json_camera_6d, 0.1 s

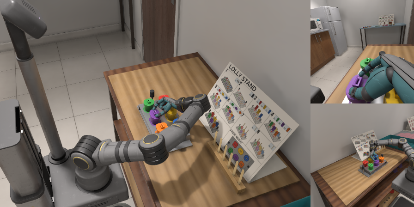R 4 36 1351, -76 60 25, -31 -67 68, 19, tips 14 18 104, 13 61 106, 6 37 54. Base. Camera 1046, 0 -74 -67
{"arm": {"position": [0.004, 0.036, 1.351], "rotation": [-0.573, -0.441, -0.691, -0.307, -0.666, 0.680], "gripper": 0.019, "thumb": [0.014, 0.018, 0.104], "index": [0.013, 0.061, 0.106], "middle": [0.006, 0.037, 0.054]}, "base": [0.000, 0.000, 0.000]}

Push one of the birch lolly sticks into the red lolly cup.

{"arm": {"position": [0.004, 0.034, 1.349], "rotation": [-0.574, -0.445, -0.687, -0.299, -0.668, 0.682], "gripper": 0.020, "thumb": [0.014, 0.017, 0.104], "index": [0.013, 0.061, 0.106], "middle": [0.006, 0.037, 0.054]}, "base": [0.000, 0.000, 0.000]}
